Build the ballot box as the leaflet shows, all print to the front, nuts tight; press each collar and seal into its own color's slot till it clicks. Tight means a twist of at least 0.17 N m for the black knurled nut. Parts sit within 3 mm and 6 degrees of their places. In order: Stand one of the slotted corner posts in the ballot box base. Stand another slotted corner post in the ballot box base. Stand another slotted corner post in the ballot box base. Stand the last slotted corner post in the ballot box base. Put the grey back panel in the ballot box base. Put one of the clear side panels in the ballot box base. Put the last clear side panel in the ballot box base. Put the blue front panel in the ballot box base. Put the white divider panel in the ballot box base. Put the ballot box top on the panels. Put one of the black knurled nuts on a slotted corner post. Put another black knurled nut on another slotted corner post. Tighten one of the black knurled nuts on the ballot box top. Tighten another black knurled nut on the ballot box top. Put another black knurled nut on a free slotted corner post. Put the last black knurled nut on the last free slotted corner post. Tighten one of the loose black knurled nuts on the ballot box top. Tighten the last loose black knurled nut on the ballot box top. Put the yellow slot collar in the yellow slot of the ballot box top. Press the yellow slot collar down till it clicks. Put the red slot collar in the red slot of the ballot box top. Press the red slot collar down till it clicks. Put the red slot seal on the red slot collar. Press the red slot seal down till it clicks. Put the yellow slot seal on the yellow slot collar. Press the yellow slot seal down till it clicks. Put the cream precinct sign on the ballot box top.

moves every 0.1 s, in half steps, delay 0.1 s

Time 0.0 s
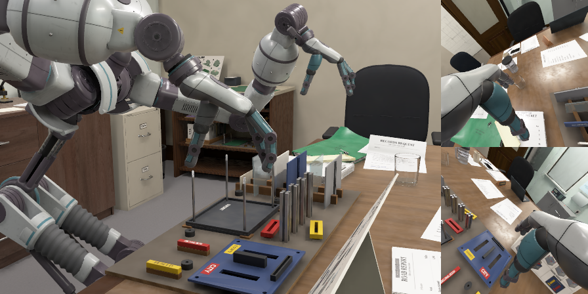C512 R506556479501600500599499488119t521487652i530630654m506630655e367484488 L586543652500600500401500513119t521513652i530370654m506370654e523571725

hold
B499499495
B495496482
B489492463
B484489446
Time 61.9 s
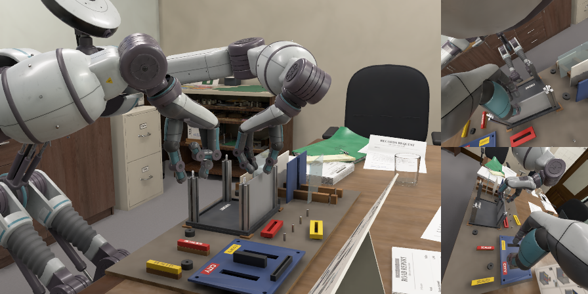C512 R488565494500600500581500559017t522532653i523584655m509554592e364548463 L525577558498600506591504460018t521461653i534423655m509422655e524515646

L508450565497502499500e512472570
L508478594497502499500e517482598
L510504611498502501500e518498614
L511514613498502501500e515506611
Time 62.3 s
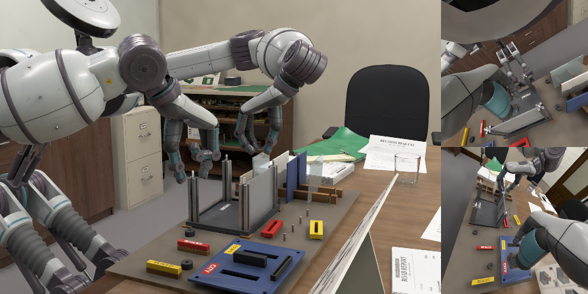C512 R488565494500600500581500559017t522532653i523584655m509554592e364548463 L527571572499600504591502459018t521461653i534423655m509422655e526511658

L509524609498502501500e510514611
L511522608498502501500e504506607
L511520608498502501500e499508603
L510520611e494512606
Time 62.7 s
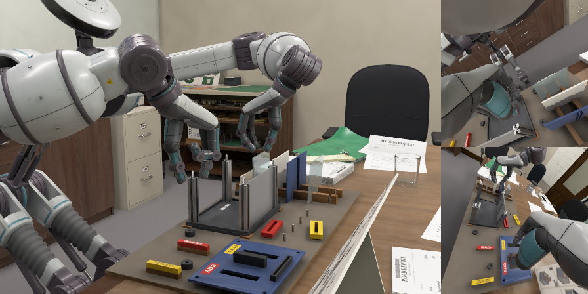C512 R489565493500600500581500559017t522532653i523584655m509554592e364547463 L529575596500600501590501457018t521461653i534423655m509422655e528512686

L509524609498502501500e490516603
L511520604e487514596
L510514589e485512583
L507514572500502500500e485508565
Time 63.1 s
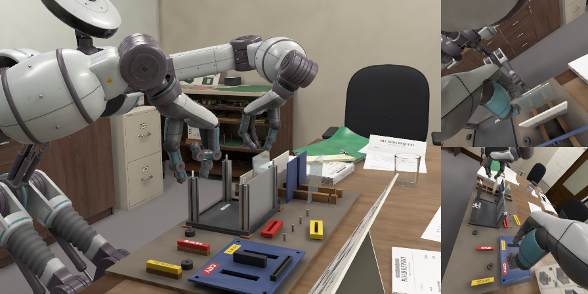C512 R489565494500600500581500559017t522532653i523584655m509554592e364548463 L531579617499600500590500456018t521461653i534423655m509422655e525515706

L504510549
L502506530
L502502513
hold
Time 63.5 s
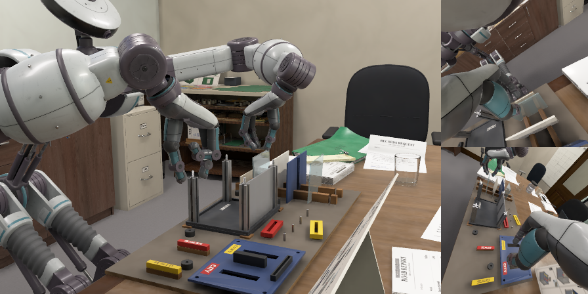C512 R488565494500600500581500559017t522532653i523584655m509554592e364548463 L532580625500600500590500456018t521461653i534423655m509422655e523516713

hold
L500500500
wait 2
L500506500
L501512502501500502500
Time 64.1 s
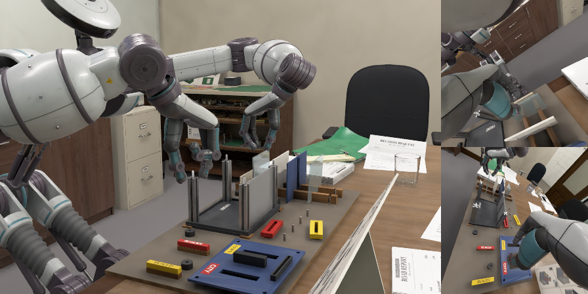C512 R488565494500600500581500559017t522532653i523584655m509554592e364548463 L532581625500600500590500456018t521461653i534423655m509422655e523516713

L501522502
L500528500
L500534500
L500534500
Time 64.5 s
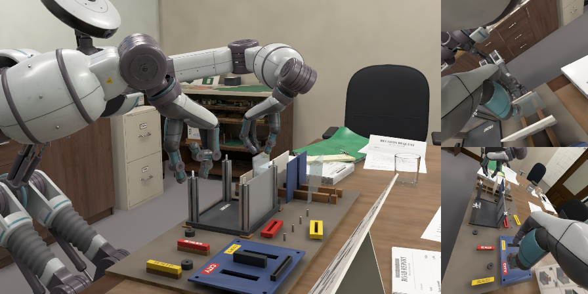C512 R488565494500600500581500559017t522532653i523584655m509554592e364548463 L532585625499600500590501456018t521461653i534423655m509422655e524519713

L500528500e502508499
L500518500
L500508500
hold
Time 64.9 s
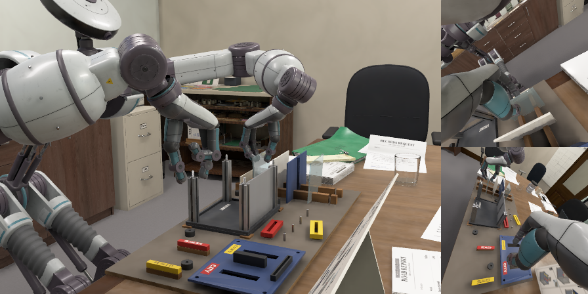C512 R488565494500600500581500559017t522532653i523584655m509554592e365549463 L532590625499600500590501456018t521461653i534423655m509422655e524521712

hold
hold
L500502500
hold
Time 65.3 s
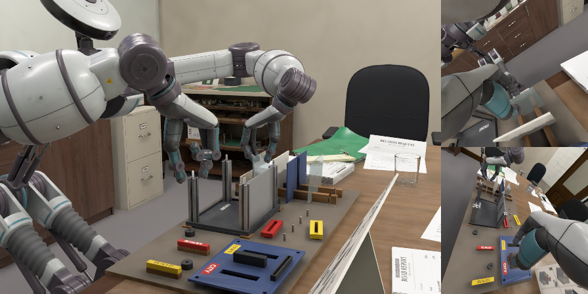C512 R488565494500600500581500559017t522532653i523584655m509554592e365549463 L532590625499600500590501456018t521461653i534423655m509422655e524521712

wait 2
Lt500498500i500505500m500504500
Lt500496500i500506500m500505500
Li500507500m500505500
Lt500496500i500507499m500505500
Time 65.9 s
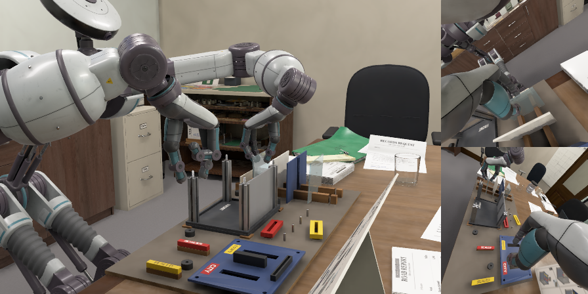C512 R488565494500600500581500559017t522532653i523584655m509554592e365549463 L532591625499600500590501456011t521458653i534428655m509426655e524521712

Lt500496500i500507499m500505500
Lm500505500
Lt500499500i499501500m500505500
Lt500498499m500500499
